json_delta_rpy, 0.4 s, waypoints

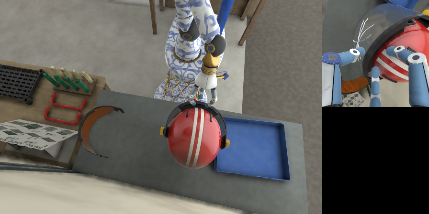R 417 100 272, 47 -1 -88, 88 0 47, 48, tips 0 -32 146, 28 16 147, -28 16 147. Base. Camera 755 22 1012, -35 -11 -93, -20 98 -4

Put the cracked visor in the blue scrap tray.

{"arm": {"position": {"x": 1.7, "y": -1.2, "z": -21.6}, "rotation": {"roll": 0.0, "pitch": -0.1, "yaw": -0.4}, "thumb": {"thumb_x": 0.0, "thumb_y": -0.2, "thumb_z": 0.1}, "index": {"index_x": -0.4, "index_y": -0.4, "index_z": 0.1}, "middle": {"middle_x": -0.3, "middle_y": 0.2, "middle_z": 0.1}}, "base": {"forward": 0.1, "left": 0.1, "turn_left": 0.0}}
